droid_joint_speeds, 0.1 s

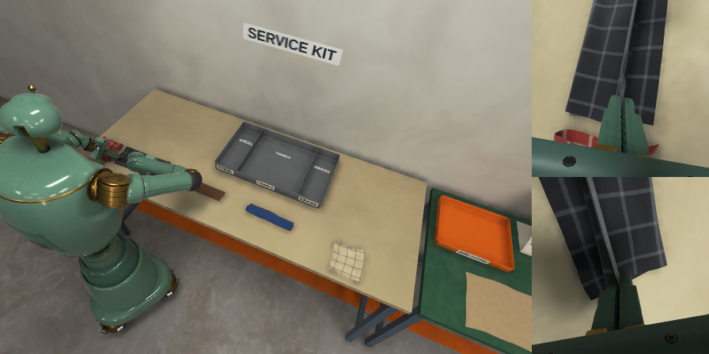R joints 65 33 -94 123 58 -105 -142, 414 -93 39, 51 4 -86, 86 -3 51, 2. L joints 65 62 -97 124 45 -37 171, 413 154 39, 42 -53 -74, -86 4 -51, 2. Torso joints 355. Base. Camera -358 -900 1287, 60 17 -78, 35 -93 7

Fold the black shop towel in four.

[-0.14, 0.00, -0.17, 0.00, -0.51, 0.03, 0.05, 1.00, -0.73, 0.00, 0.65, 0.00, -0.16, -0.19, -0.12, 1.00, 0.009, 0.000, 0.000, 0.00]
